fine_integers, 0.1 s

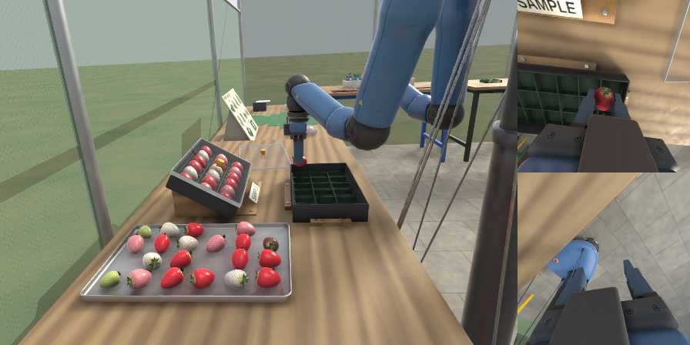R 308 -383 90, -1 0 -100, 1 -100 0, 71. L 444 -10 85, 0 2 -100, 43 -90 -1, 33. Base. Camera -52 935 421, 54 -77 -34, -83 -55 -5
30832,-38344,9026,31398,82,-81,7052,44391,-998,8549,-30507,-6829,-8,3252,0,0,0

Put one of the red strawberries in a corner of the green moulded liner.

30804,-38306,9047,31401,81,-75,7052,44885,-2372,7885,-30308,-7971,-9,3144,1,3,2
